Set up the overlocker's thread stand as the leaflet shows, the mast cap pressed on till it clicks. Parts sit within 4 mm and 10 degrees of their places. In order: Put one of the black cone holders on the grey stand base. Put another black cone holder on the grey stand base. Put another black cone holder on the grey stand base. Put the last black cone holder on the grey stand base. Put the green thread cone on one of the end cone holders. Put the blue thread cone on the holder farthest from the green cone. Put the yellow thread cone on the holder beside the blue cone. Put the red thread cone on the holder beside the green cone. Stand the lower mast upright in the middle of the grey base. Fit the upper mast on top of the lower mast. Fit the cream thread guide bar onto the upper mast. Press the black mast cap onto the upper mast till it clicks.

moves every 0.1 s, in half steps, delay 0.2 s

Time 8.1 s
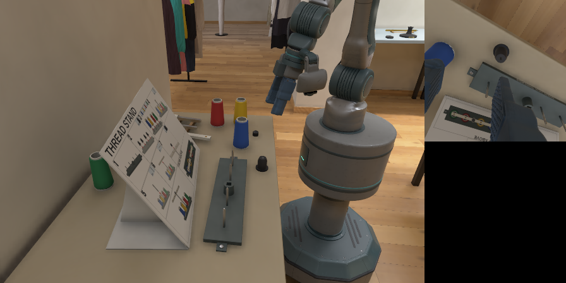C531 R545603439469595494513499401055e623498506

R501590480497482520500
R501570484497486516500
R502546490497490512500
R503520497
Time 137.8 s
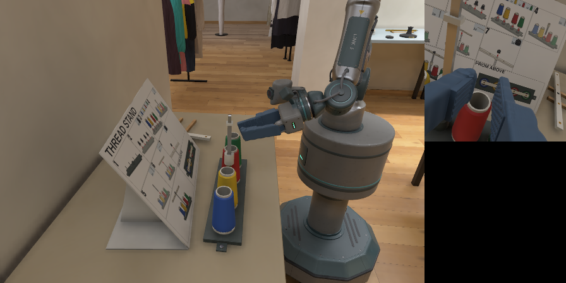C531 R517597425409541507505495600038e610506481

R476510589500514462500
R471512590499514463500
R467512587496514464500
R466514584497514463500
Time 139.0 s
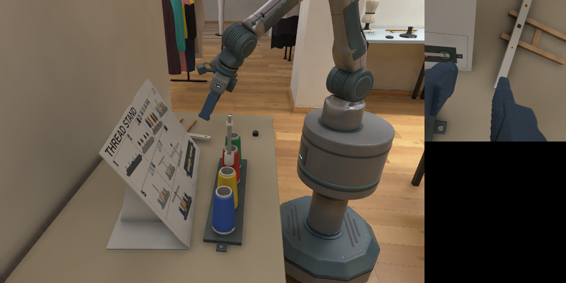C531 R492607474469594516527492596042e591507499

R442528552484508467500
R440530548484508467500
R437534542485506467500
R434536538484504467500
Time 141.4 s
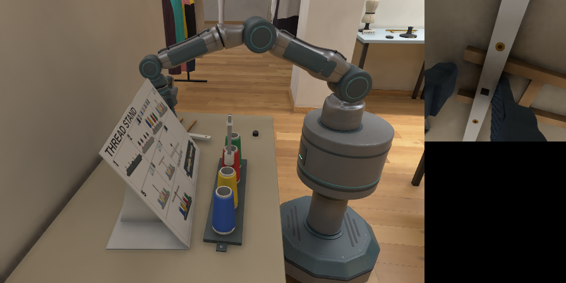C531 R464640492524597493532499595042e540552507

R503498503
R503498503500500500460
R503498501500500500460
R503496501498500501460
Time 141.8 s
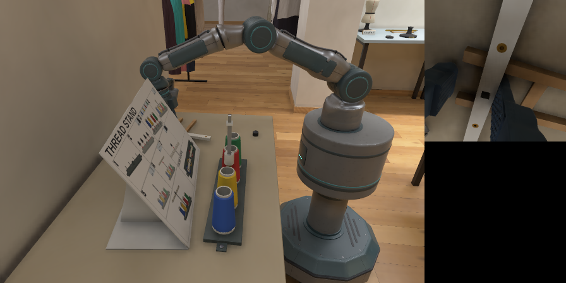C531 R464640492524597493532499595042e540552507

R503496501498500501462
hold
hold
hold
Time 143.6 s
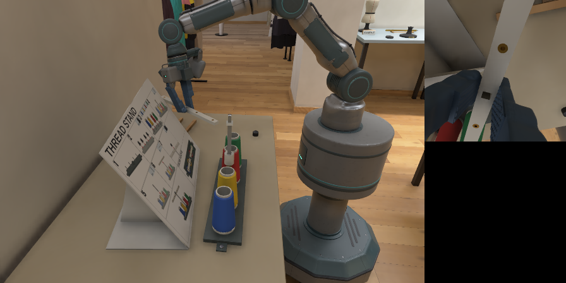C531 R483603468515597481579500561017e563523502

R535446411498532499500
R532450409498532499500
R529452406498532499500
R532452407500532500500
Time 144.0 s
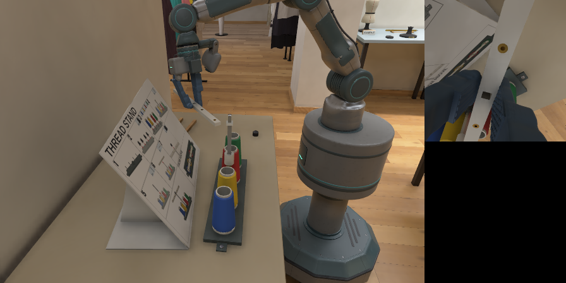C531 R489594452511597478590499543017e571518497

R536452407500530500500
R540452410497532501500
R544452413498534501500
R550456415498534500500
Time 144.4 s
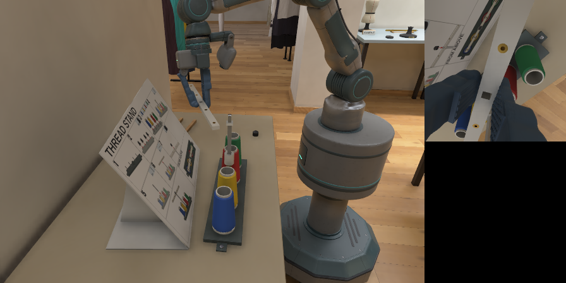C531 R496585432506597476598499522017e578516490

R552458413500534500500
R552468415500534500500
R551474420498530500500
R540484439498522500500
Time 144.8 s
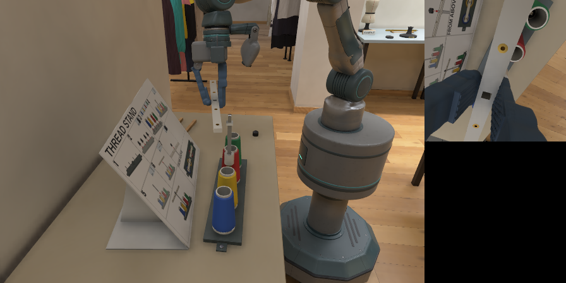C531 R507577414500597475600500497017e585514485

R529490460498514500500
R516494480498508500500
hold
hold
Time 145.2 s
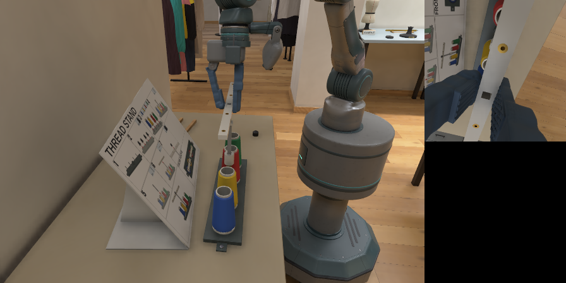C531 R513576404497597475599500485017e588513481

hold
R502502502500494500500
R503506504500490500500
R503508504500488500500
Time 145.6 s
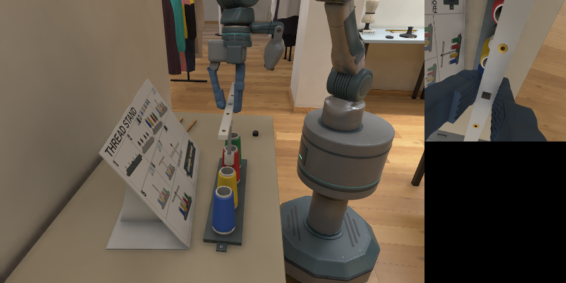C531 R513576404497597474599499486017e588513481

R502506504498488500500
R502508504498492500500
R502510504500496500500
R502510502
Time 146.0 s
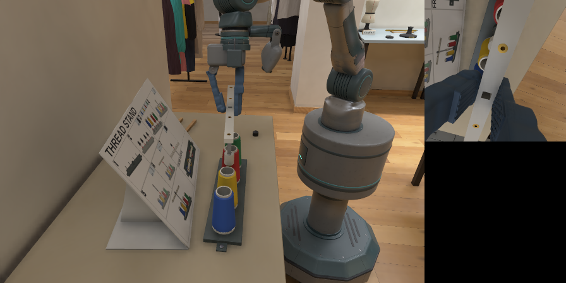C531 R513578404499596474600499494017e587513482

R502510502
R502510502
R502510502
R502510502
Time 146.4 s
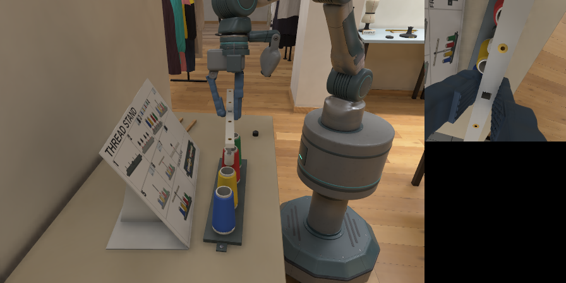C531 R513581404499597474600499494017e587514481

R502512502
R502512502
R502510502
R502504502
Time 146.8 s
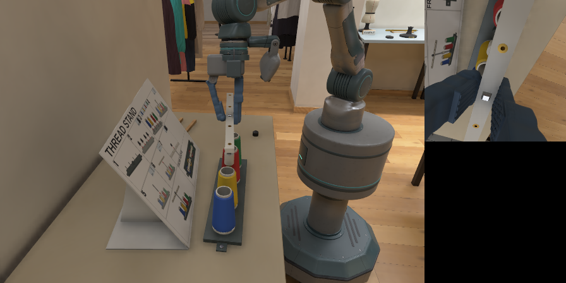C531 R513584404499597474600499494017e587514481

hold
hold
R502498502500502500500
R502498502500504500500
R502498500500506500500
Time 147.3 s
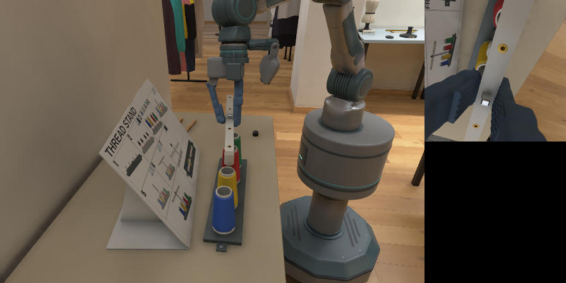C531 R513585404499597474600499494017e587514481

R502498500500506500500
R502498500500506500500
R502498502498506502500
R502498502498506502500
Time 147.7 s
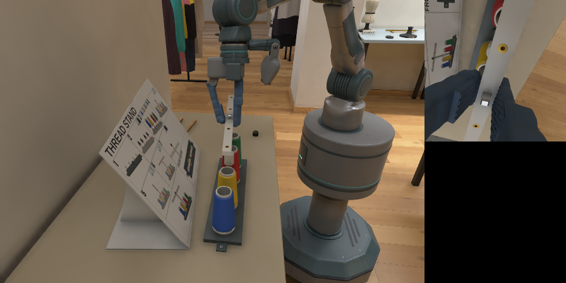C531 R512585404498597474599499489017e587514481

R502498502500506500500
R502498500
hold
hold
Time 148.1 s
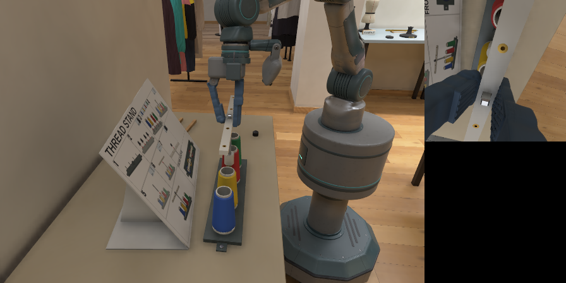C531 R512585404497596474599499486017e587513481

R502498502500500500510
R502498502500500500503
hold
hold
R502496502498500502510
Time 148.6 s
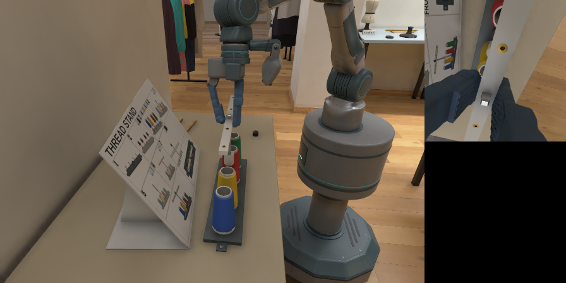C531 R512585404497597474599499486020e587514481

hold
R504496501500500500500
hold
R502498502
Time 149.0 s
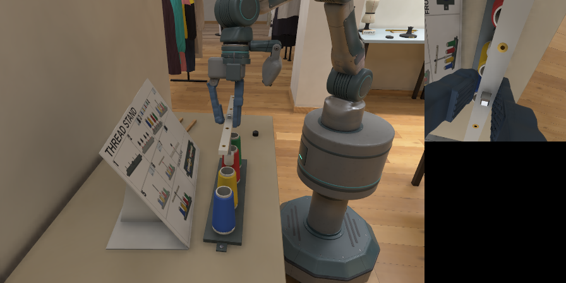C531 R512585404497596474599500486030e588513482

hold
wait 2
R505480505
R510462511
R511444519502506500500
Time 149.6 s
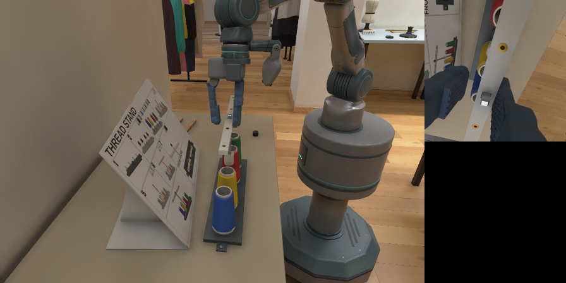C531 R512585404497596474599499486030e588513482

R512442529504514497500
R516452552506522497500
R523470579508530497506
R531488598507534496500
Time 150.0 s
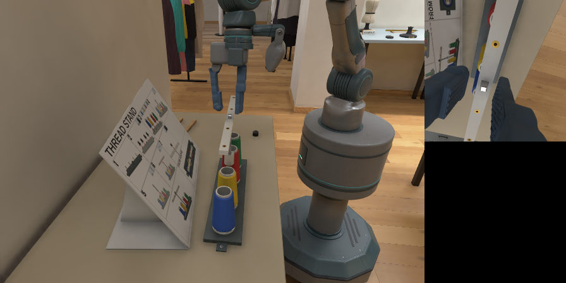C531 R514574408496597475598499480030e591510485

R535502604507534496500
R536516604507534495500
R535526602508534494500
R534538597509534495500
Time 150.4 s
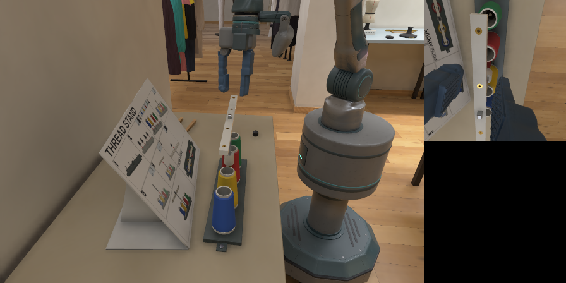C531 R520573428494598481590497457036e602503497

R532548595509534495500
R531558590507534496500
R530564585508534497500
R530568580507534496500
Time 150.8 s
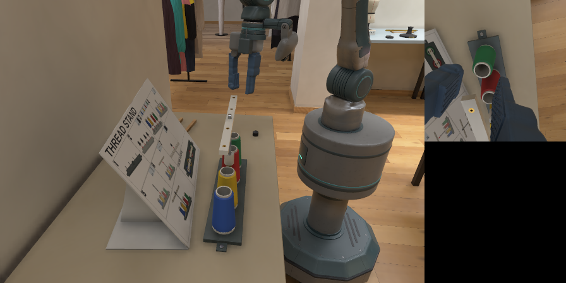C531 R526582448494599487577497436036e611500505

R530572577507532496500
R529576572507530495500
R529578569507530495500
R527580569506532495500
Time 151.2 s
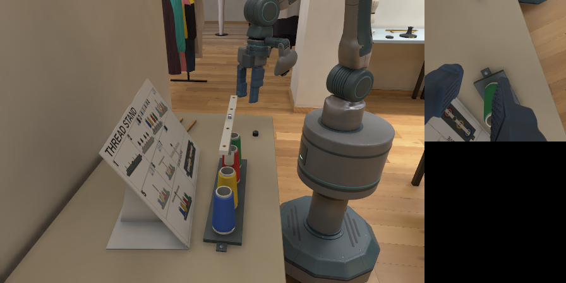C531 R532598464494600493560498420036e615499509

R528580568505532496500
R528578566505530496500
R526572561504528495500
R521556548503524497500
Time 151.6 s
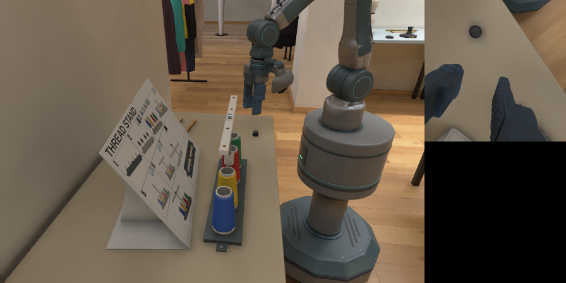C531 R537615478497600497540499408036e613499509

R514536533503518499500
R509516518
hold
hold
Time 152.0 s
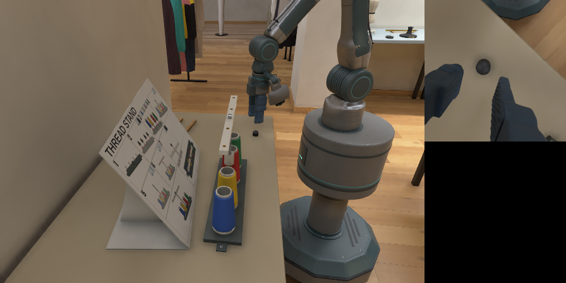C531 R540626487499600499525500403036e610500510

hold
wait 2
R501498498
hold
hold
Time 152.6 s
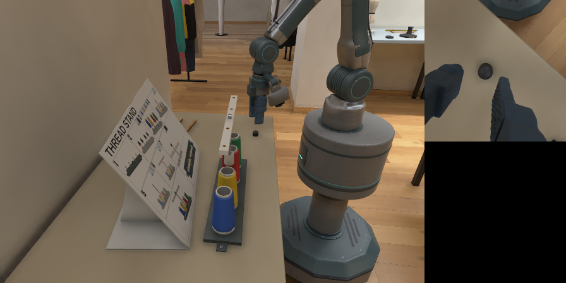C531 R540626487499600500526500403036e610500509

hold
R501512502
R501526502
R501542504501500498500
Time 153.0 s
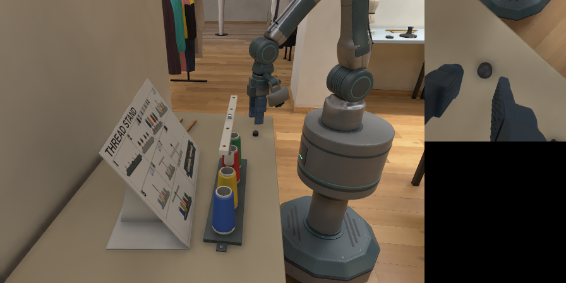C531 R540627487499600500526500403036e609500509

R501546504
R501544504
R503534503
R503526503
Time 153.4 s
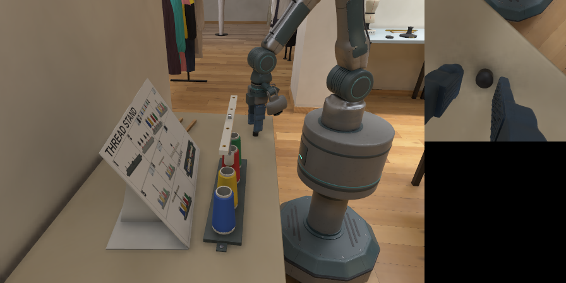C531 R540636487500600500526500403036e602502507

R501520502
R501510502
hold
hold
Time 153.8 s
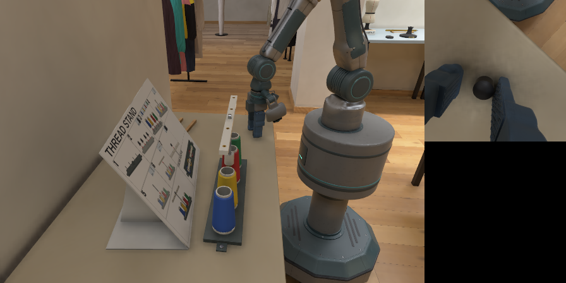C531 R540641487500600500526500403036e598503506

R502498501500500500464
hold
hold
hold
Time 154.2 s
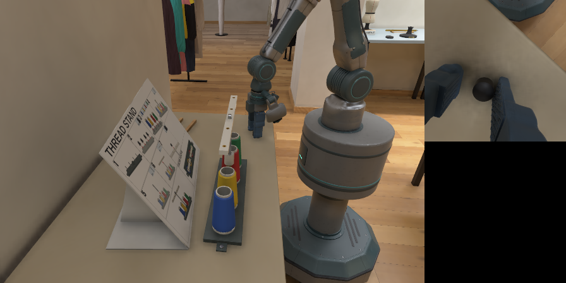C531 R540641487500600500526500403029e598503506

hold
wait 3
R502480501
R501458498500498500500
R497430489499490502500
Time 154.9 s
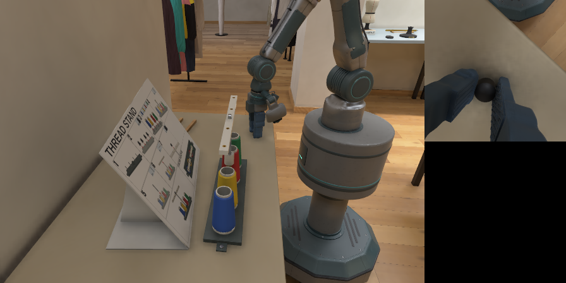C531 R540641487500600500526500403021e599503506

R490412475500480500500
R487402461500472500500
R483404452500470500500
R480408442500470500500
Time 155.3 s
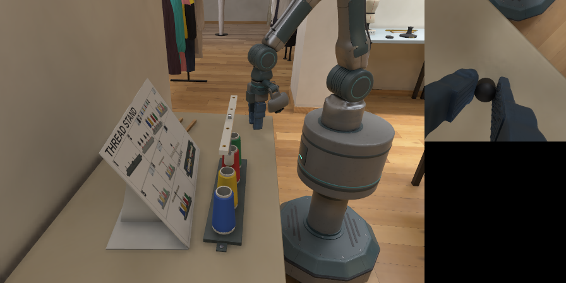C531 R538623483499600500537501407021e609500508

R478412437498468499500
R476414433498468499500
R477416430498468499500
R478416429500468500500
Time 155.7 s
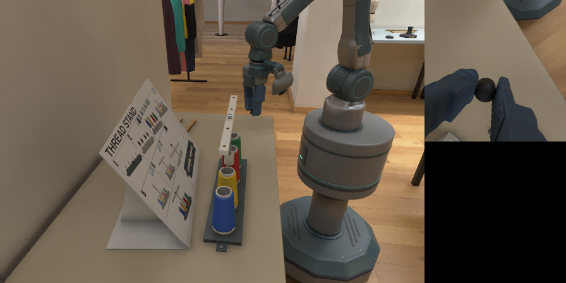C531 R535607472499600500554500416021e612499507

R478418427500468500500
R476420427500470500500
R473424424499470499500
R472430420499468499500
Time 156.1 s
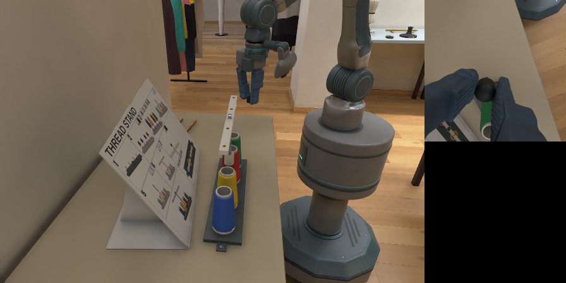C531 R530591457499600500572501430021e608501503

R471438415500466500500
R469448408498466501500
R470460403498466501500
R468476399498466501500
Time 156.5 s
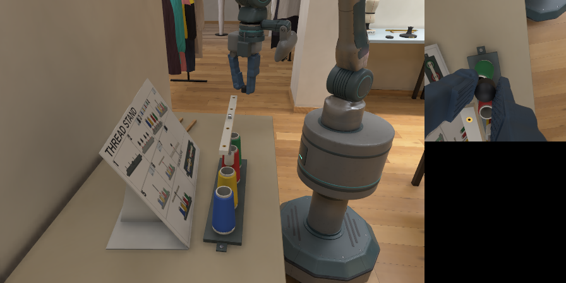C531 R524577440499600500586501448021e600504494

R467488396498466501500
R468496398497466499500
R471498404498468501500
R479500425498476501500
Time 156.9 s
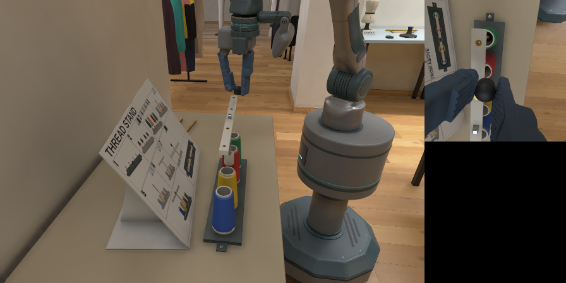C531 R517572420499600500595501470021e588514480

R486498448498484500500
R494498477498492500500
hold
hold
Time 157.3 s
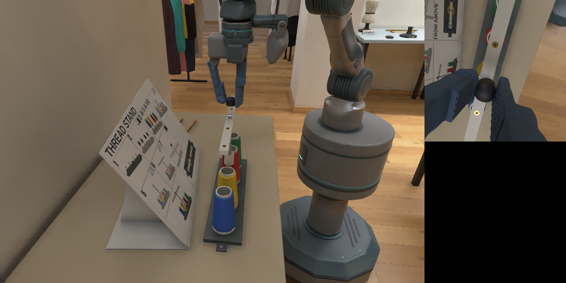C531 R513572405500600499599500485021e581522471

hold
R502510500502500498500
R502522500503500493500
R502526502
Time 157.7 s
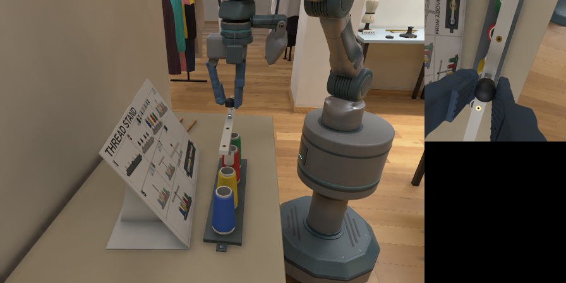C531 R513572405500600499599500486021e581522470

R503520504
R504512503
R504510501
R502508502
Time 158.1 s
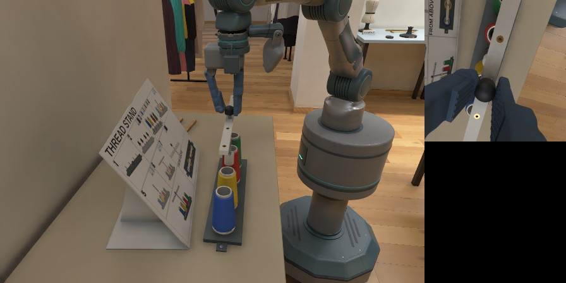C531 R513578405503600500599497486021e580523470

R502508502
hold
R502500502
hold
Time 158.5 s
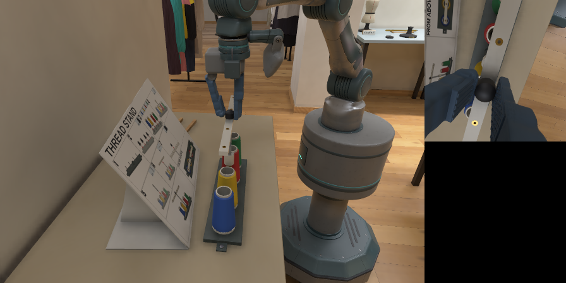C531 R513580405502600500599498486021e580523470

hold
R502504502
R502510502
R502516502
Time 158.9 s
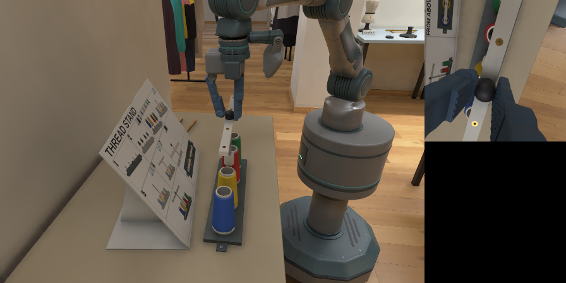C531 R513580405502600500599498486021e581523470

R502520500
hold
R502520500
hold
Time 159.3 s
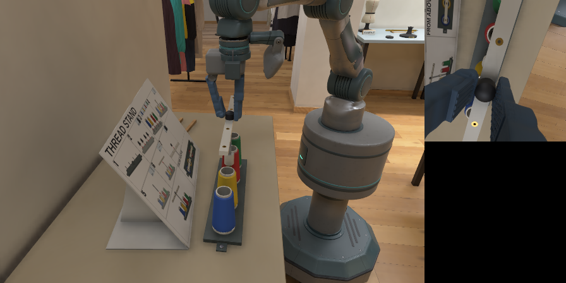C531 R513580405502600500599498486020e581523470

hold
R502512502
R502504502
R504496499500500500500
R504488501
R504486501500500502500
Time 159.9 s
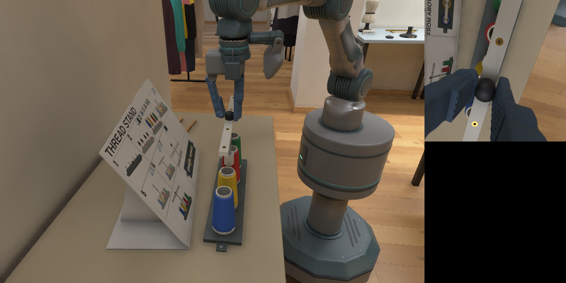C531 R513580405502600500599498486020e580523470

hold
hold
hold
hold
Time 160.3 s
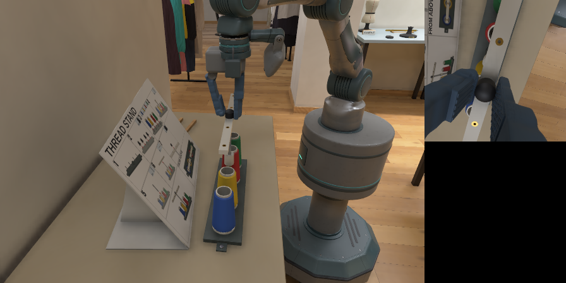C531 R513579404501600500599499486021e581523470

hold
R505496503
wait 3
R501502504
R501504504
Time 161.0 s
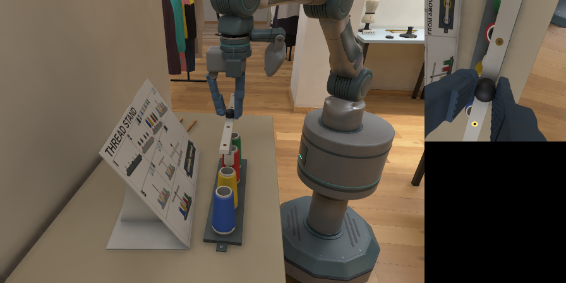C531 R513579405501600500599499486021e581523470

R501504504
hold
hold
hold
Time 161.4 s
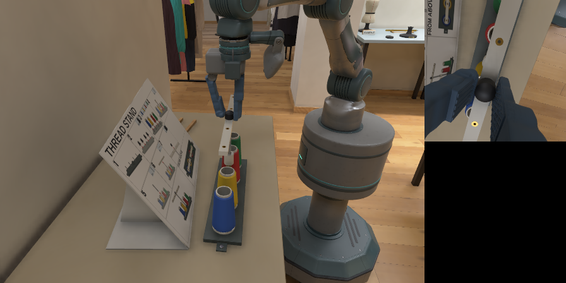C531 R513580405501600500599499486021e581523470

R505496503500498500510
R504496501500498500503
R502496502
hold
R502498502500500500511
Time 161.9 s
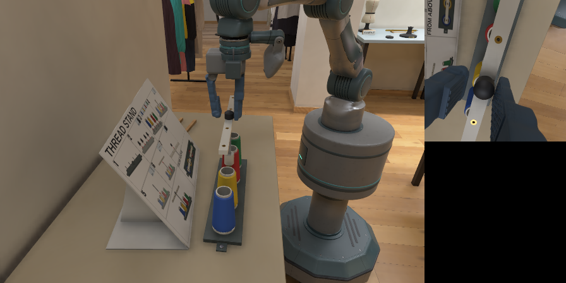C531 R513580405501600500599499487024e581523470

hold
hold
hold
hold
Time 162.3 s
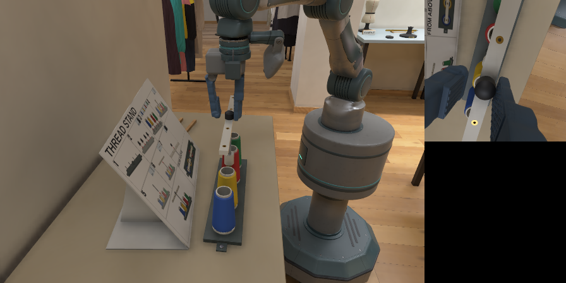C531 R513580405501600500599499487035e581523470

hold
R506480501
R508460503500500500526
R513434506
R516416514
